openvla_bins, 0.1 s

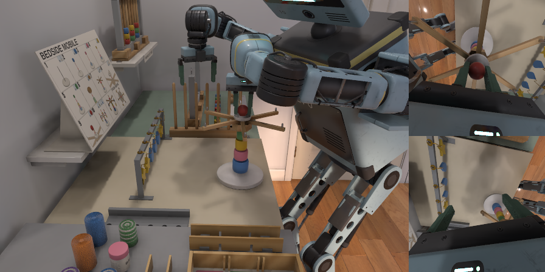R -24 -208 1198, 1 90 43, 94 -15 30, 110. L 128 -85 1079, 1 90 43, -99 -6 14, 33. Base. Camera 653, -1 -90 -43

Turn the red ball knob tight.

128 128 128 128 128 128 255 128 128 128 128 165 146 0 128 128 128
